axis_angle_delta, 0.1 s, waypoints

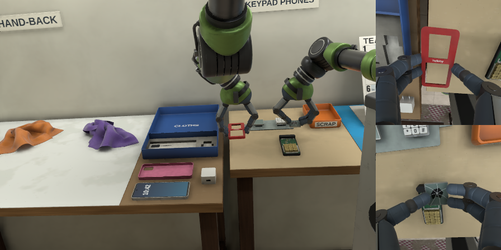R 494 -218 52, 8 0 -100, -50 -86 -4, 23, tips 0 -20 130, 12 20 131, -12 20 131. L 535 -33 67, 0 0 -100, -50 -87 0, 43, tips 0 28 145, 12 -32 147, -12 -32 146. Base. Camera -411 524 573, 84 -35 -40, -42 -90 -9

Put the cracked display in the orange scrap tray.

right position: 3.5 -6.4 0.1; rotation: -0.54 -0.84 0.08 6.5; gripper: 0.8; thumb: 0.0 0.4 -0.2; index: 0.0 -0.4 -0.2; middle: 0.0 -0.4 -0.2
left position: 0.1 -0.1 0.0; rotation: -0.19 -0.41 -0.89 0.5; gripper: 2.8; thumb: 0.0 -3.4 -1.5; index: 0.0 3.3 -1.2; middle: 0.0 3.2 -1.1
base: 0.0 0.0 0.0
